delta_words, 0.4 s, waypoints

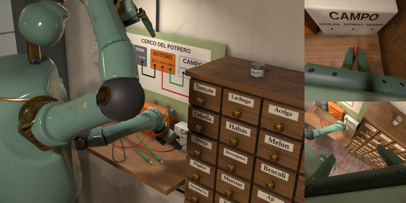R -55 233 1017, 38 73 56, 91 -41 -8, 110. L 112 776 1421, 54 76 35, 53 1 -85, 13. Base. Camera 849, 0 37 93, 100 -1 0

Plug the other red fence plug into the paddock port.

R right 0 tipaway 0 L right 14 down 18 near 6 tipaway 1 ccw 14 close 13 B500500500
